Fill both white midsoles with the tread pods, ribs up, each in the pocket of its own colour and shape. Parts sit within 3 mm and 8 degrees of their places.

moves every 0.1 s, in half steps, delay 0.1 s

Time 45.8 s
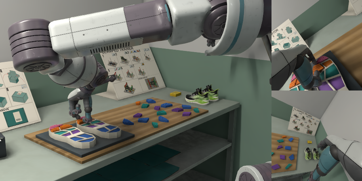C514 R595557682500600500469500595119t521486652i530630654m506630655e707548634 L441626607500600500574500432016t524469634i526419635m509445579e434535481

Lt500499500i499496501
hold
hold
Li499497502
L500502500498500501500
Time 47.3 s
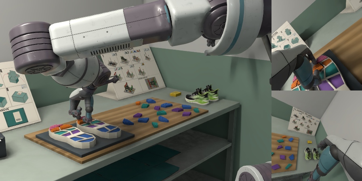C514 R595557682500600500469500595119t521486652i530630654m506630655e707548634 L442626606495600496572500431011t524465633i526420635m509446590e434537483

L500486500m500500496
L500480500502500499500m500500496
L500480500507496492500m500500496
L500488500508494491500m500500496
hold
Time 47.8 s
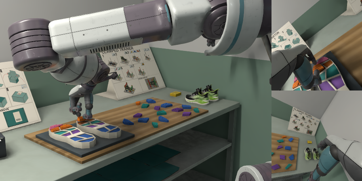C514 R595557682500600500469500595119t521486652i530630654m506630655e707548634 L442622606499600499574500432011t524465633i526421635m509446583e434534481

L498500501502500499500m500500496
L498500501
hold
L500504500503500498500m500498499
L497512500507500492500
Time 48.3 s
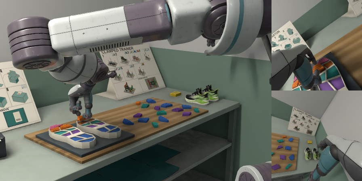C514 R595557682500600500469500595119t521486652i530630654m506630655e707548634 L442623607500600501574500432011t524465633i526421635m509446579e434533481

L496516498508500491500
L497516500508500494500
L498512501
L500508500502498499500
L500506500t500497499i500503499
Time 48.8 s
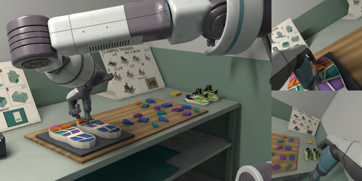C514 R595557682500600500469500595119t521486652i530630654m506630655e707548634 L441626607505600505574500433012t524465633i526421635m509444579e434532479

Lt500499500i500501500
Lt500501500i500499500
L500502500
Lt500502500i500498500
Lt500502500i500497500m500500501
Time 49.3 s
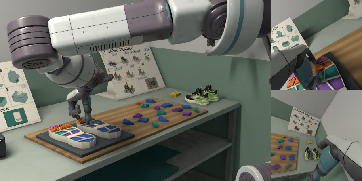C514 R595557682500600500469500595119t521486652i530630654m506630655e707548634 L441626607505600506574500433013t524466633i526420635m509444579e434533479

hold
hold
Lm500501504
Lt500499500m500502508
Lm500502509
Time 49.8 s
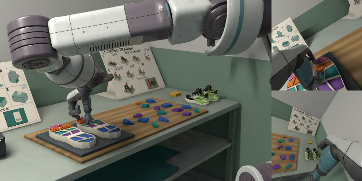C514 R595557682500600500469500595119t521486652i530630654m506630655e707548634 L442626607505600506574500433016t524467633i526417635m509445584e434533479

Lm500500507
Lm500500505
L500494500497500502500
L501484502490502507500m500500502
L506476508490500510500t500498500i500502500
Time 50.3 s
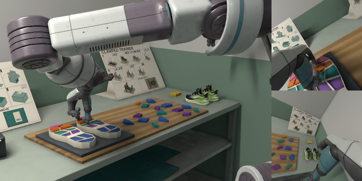C514 R595557682500600500469500595119t521486652i530630654m506630655e707548634 L441625607503600503574500433014t524467633i526417635m509446592e434533480

L510474517493496508500
L519478531497494502500t500499500i500501500
L529488548500490500500
L540498570500486500500t500498499i500502499m500500499
L552502591500480500500t500501500i499500500m500500501e517586602
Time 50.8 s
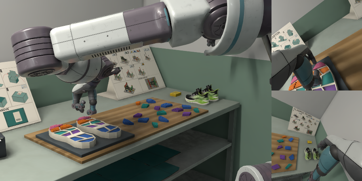C514 R595557682500600500469500595119t521486652i530630654m506630655e707548634 L447621616500600500579500438012t524465633i526419635m509446592e435544491

L561502604498476501500t500499500i500502500m500500499e527592625
L567500612498476501500i500499501m500500501e537590638
L570502615498476501500e547584642
L568504616500474503500e559574644
L567508615501474502500e567562642
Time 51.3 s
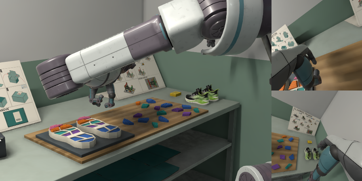C514 R595557682500600500469500595119t521486652i530630654m506630655e707548634 L464621645501600500590499457011t524464633i526419635m509446593e446565525

L569522614501476502500e575554639
L569530614500476503500e583546636
L570528615500474503500e591534634
L569522614501474502500e598522629
L569516614501476502500e603512626
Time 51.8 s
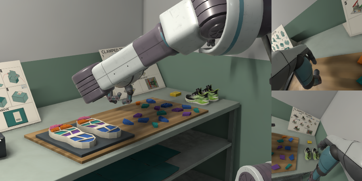C514 R595557682500600500469500595119t521486652i530630654m506630655e707548634 L482627674501600499598499479011t524464633i526419635m509446593e468576560

L565508609501476502500e603500620
L561504604501478502500e605488612
L552500591502480503500e595480596
L544500575502484503500
L531506554501488502500
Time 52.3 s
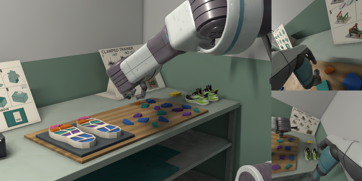C514 R595557682500600500469500595119t521486652i530630654m506630655e707548634 L497628699501600499600499497011t524464633i526419635m509446593e494573587

L519510536501492502500
L508510521
L503508508503498500500
hold
hold
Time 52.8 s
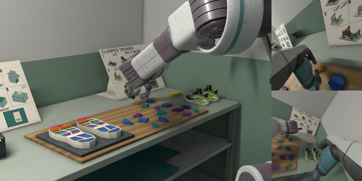C514 R595557682500600500469500595119t521486652i530630654m506630655e707548634 L500630704500600500600500502011t524464633i526419635m509446593e501571592

hold
L501512502
L500522503
L501524502
L498518501t500499500i500502500
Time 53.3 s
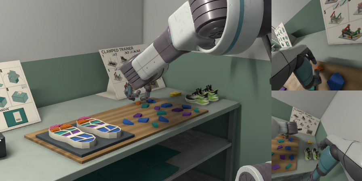C514 R595557682500600500469500595119t521486652i530630654m506630655e707548634 L500633705500600500600500501011t524464633i526419635m509446593e502572592

L500512500t500496500i500505500
L499508498
Li501505500
Lt500498500i501505500
Lt500498500i501505500
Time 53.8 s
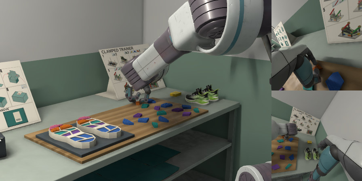C514 R595557682500600500469500595119t521486652i530630654m506630655e707548634 L500635705500600500600500501004t524460633i527425636m509446593e502573592

Lt500501500i500501499
L500500500t500499499i500502498m500500498
L500490500t500498498i500502498m500501496
L500478500t500496499i500504499
L496468495500506500500m500500496
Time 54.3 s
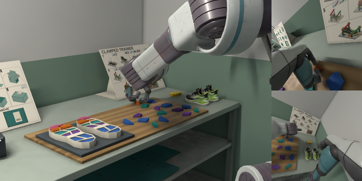C514 R595557682500600500469500595119t521486652i530630654m506630655e707548634 L500633705500600500600500501004t524461633i527426635m509447590e502572592

L493468488500516500500t501496499i501504499m500500496
L486478475500530500500t501494498i501505498m500500496e437502460
L481492464500542500500t501493497i501506497m500500496e418506442
L472500453499558498500m500500496
L469502443499570498500
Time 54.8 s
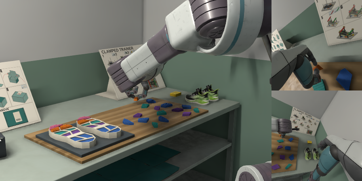C514 R595557682500600500469500595119t521486652i530630654m506630655e707548634 L496628698500600500596500471004t524461634i527427635m509446584e485573580

L465498437500578497500i501506498m500500497
L465500434500580497500e388482382
L465500434500582497500m500499498e395470384
L465500434500582497500e407462387
L463498435500582497500m500498498e418458392
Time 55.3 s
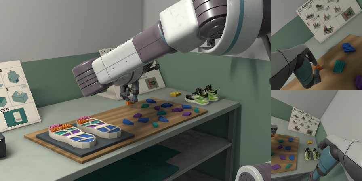C514 R595557682500600500469500595119t521486652i530630654m506630655e707548634 L487628681498600499553500415004t524461634i527427636m509446580e458569552

L465492437502580496500e428450402
L465490437499580496500
L466486438499578496500e446432428
L467484447501570494500e453416451
L471486452501562494500e460414467
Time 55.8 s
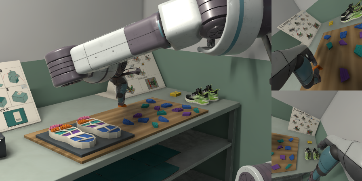C514 R595557682500600500469500595119t521486652i530630654m506630655e707548634 L479626665499600500487500401005t524461634i527427636m509444579e442553532

L471488455500558497500e472436476
L471486455499560498500e483466478
L471486455498560497500e493488480
L469486453499562496500e496498485
L470488447499568498500
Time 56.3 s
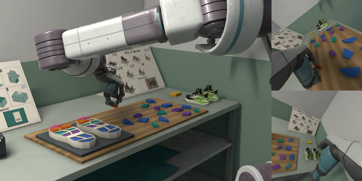C514 R595557682500600500469500595119t521486652i530630654m506630655e707548634 L472622653499600500438500422005t524461634i527427636m509444579e438544526

L469490443499574498500
L465492441499578498500
L464496439497580500500
L465498437497582500500e505498526
L465500437497582500500e505494529
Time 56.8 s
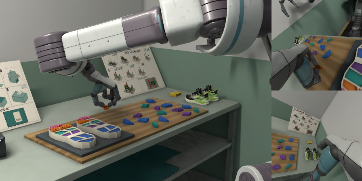C514 R595557682500600500469500595119t521486652i530630654m506630655e707548634 L463621637499600502402500480005t524461634i527427636m509444579e438545527

L466500438497582500500e506494528
L467500440496580501500e506496528
L467498443496574501500e503486523
L470500447496568501500e500484517
L475500457496556501500e500488510
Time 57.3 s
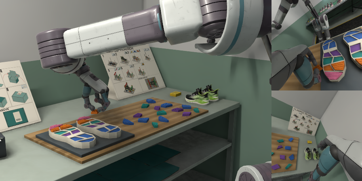C514 R595557682500600500469500595119t521486652i530630654m506630655e707548634 L455621621500600501411500546005t524461634i527427636m509444579e438542531

L480502467497544502500
L486506478498530501500
L492504489498518501500
L495504494498508501500
hold
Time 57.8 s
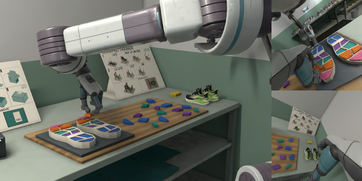C514 R595557682500600500469500595119t521486652i530630654m506630655e707548634 L452622616500600501425500566005t524461634i527427636m509444579e438541531

hold
hold
L501510502
L501518502
L501520502
L501516502
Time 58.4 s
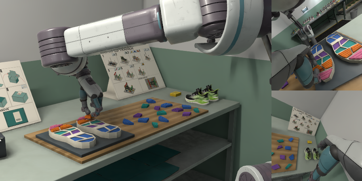C514 R595557682500600500469500595119t521486652i530630654m506630655e707548634 L452624616500600500425500566005t524461634i527427636m509444579e439543532

L500512500
L502510499t501495498i501504498
Lt500498499i500502499
Lt500501500i500499500
hold
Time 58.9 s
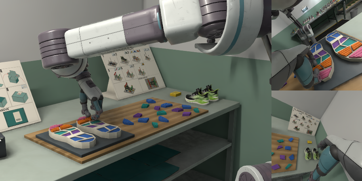C514 R595557682500600500469500595119t521486652i530630654m506630655e707548634 L452626616500600500425500566005t524461634i527427636m509444579e439543532

Lt500501500i500498500
Lt500502500
Lt500504500i499497500
Lt500504500i499497500
Lt500502500i499496500m500501505
Lt500499500m500502508
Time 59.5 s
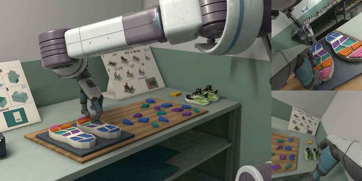C514 R595557682500600500469500595119t521486652i530630654m506630655e707548634 L452626616500600500425500566011t524465634i526423636m509444579e439543532

Lm500502509
Lt500498500m500500507
Lm500499506
Li500500499
hold
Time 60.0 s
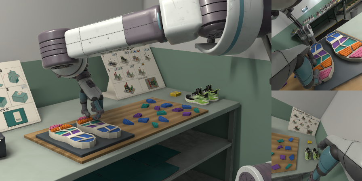C514 R595557682500600500469500595119t521486652i530630654m506630655e707548634 L452626616500600500425500566010t524463634i526420636m509446591e439543532

L500498500m500500501
L500488500
L501478502t500501500i500499500
L509472506500498500500
L524476512500494500500
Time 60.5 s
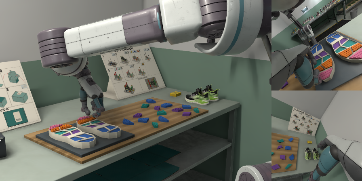C514 R595557682500600500469500595119t521486652i530630654m506630655e707548634 L453623616500600500425500566010t524464634i526420635m509445592e439542532

L545484523500492500500e504496515
L567494535499488498500e509502526
L589498548499482498500e514512535
L607502555500478500500e517518540
L619504561500478500500e521522544
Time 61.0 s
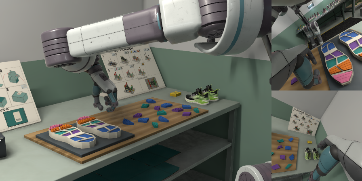C514 R595558682500600499469501595119t521486652i530630654m506630655e707548634 L472621626500600500417500556011t524464634i526419635m509445592e442544539

L623506563502476499500e525522549
L623516563502476499500e529526551
L623522563502474499500e534530552
L623526563502474499500e538532554
L623526563502476499500e542532556
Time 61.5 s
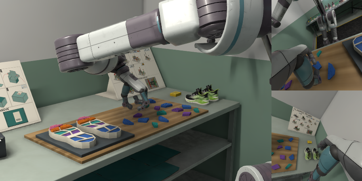C514 R595557682500600500469500595119t521486652i530630654m506630655e707548634 L503625642499600499407499536011t524464634i526419635m509445592e450551553

L624520561502476499500e543528557
L624512564502476499500e545524556
L624504564503474498500e546520558
L624502564503474498500e551518557
L623500563503476500500e555516559
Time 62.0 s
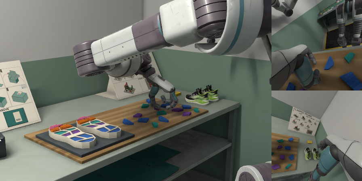C514 R595557682500600500469500595119t521486652i530630654m506630655e707548634 L536628658500600499401500515011t524464634i526419635m509445592e463557569

L623498563503476500500e559512561
L616502557502478499500e558512557
L604500554502478499500e556510551
L587500545503482500500e549508541
L569502535503486500500e540506533
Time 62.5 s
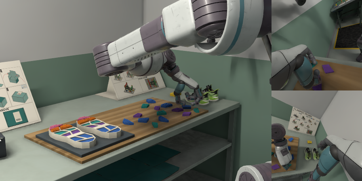C514 R595557682500600500469500595119t521486652i530630654m506630655e707548634 L564628673500600499400499495011t524464634i526419635m509445592e478559584

L547510525503490500500e528506521
L528514517502494499500e518508511
L513510508
L502504503502498499500
hold
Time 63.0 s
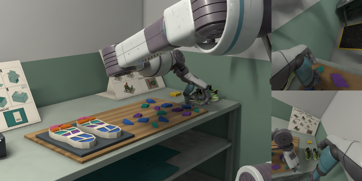C514 R595557682500600500469500595119t521486652i530630654m506630655e707548634 L572630677500600499400500490011t524464634i526419635m509445592e483560587

hold
L498512501
L498522501
L498524501
L498518501t500498499i500502500
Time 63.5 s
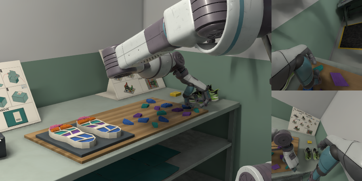C514 R595557682500600500469500595119t521486652i530630654m506630655e707548634 L571633677500600500401500490011t524464634i526419635m509445592e484562587

L500512500t500495499i500505500
Lt500495500
L500502500i501505500
Lt500503500i500501500
Lt500501499i500502499
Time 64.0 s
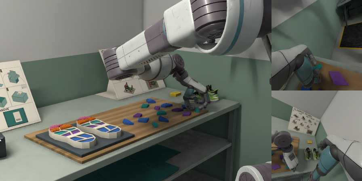C514 R595557682500600500469500595119t521486652i530630654m506630655e707548634 L571635677500600500400500490005t524460634i527424636m509445592e484563587

Lt501498498i501503498m500500497
Lt501494498i501506498m500501496
L500498500
L500490500m500500496
L499478498m500500496
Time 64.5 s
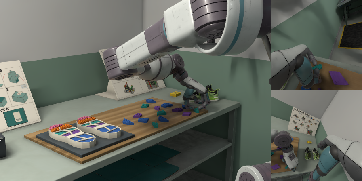C514 R595557682500600500469500595119t521486652i530630654m506630655e707548634 L571634677500600500400500490005t524461633i527425636m509446588e484563587

L491466494500496500500m500500496
L479464486500490500500m500500496
L459478473500480500500e447482463
L443492461500472500500m500500496e432484444
L421500449500462500500e414486420
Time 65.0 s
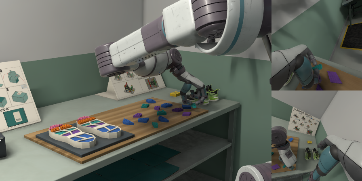C514 R595557682500600500469500595119t521486652i530630654m506630655e707548634 L563628672499600500403499477005t524461633i527425636m509446582e473559579

L406500438499456498500e407488400
L395500431499452498500m500499498e404484387
L394498430500448500500e412478381
L396500428500448500500e423478378
L396500428500448500500e433478378
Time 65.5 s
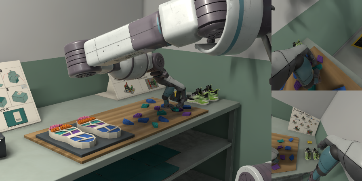C514 R595557682500600500469500595119t521486652i530630654m506630655e707548634 L537628655500600500422500438006t524461633i527425636m509445579e450554551

L394498430500448500500e441478379
L394494430500448500500e451474379
L394486430499448498500e457470380
L394476430500448500500e463464382
L394478427498448501500e471462386
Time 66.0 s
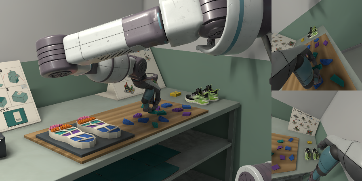C514 R595558682500600500469501595119t521486652i530630654m506630655e707548634 L509625636500600500459500409006t524461633i527425636m509445579e437547519

L392474431498448501500e478456391
L392480431498448501500e484454396
L394494427497448500500e489456403
L394494430500446500500e494452409
L394498430498446501500
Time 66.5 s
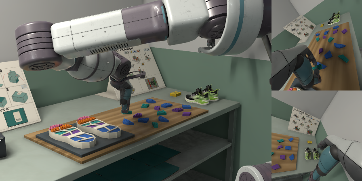C514 R595557682500600500469500595119t521486652i530630654m506630655e707548634 L481621618501600500506500400006t524461633i527425636m509445579e433534492

L395500431498448501500
L394502430498448501500
L392502431498448501500
L395500431498448501500
L400500435498452501500
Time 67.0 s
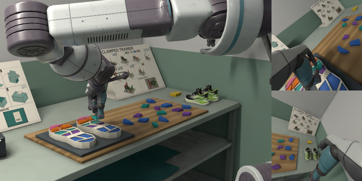C514 R595557682500600500469500595119t521486652i530630654m506630655e707548634 L454621599501600500551500414006t524461633i527425636m509445579e434522474

L410500440498456501500
L425502451500462503500
L441502462500470503500
L459508473498480501500
L474510482498488501500
